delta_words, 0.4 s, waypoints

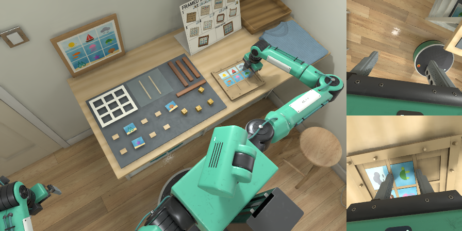R 478 1163 831, 1 100 -1, 49 -1 -87, 50. L -437 922 74, 0 100 0, 74 0 67, 110. Base. Camera 1188, 3 91 42, 100 -3 0

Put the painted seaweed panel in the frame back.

R left 28 up 40 near 15 ccw 4 open 4 L right 0 B500500500
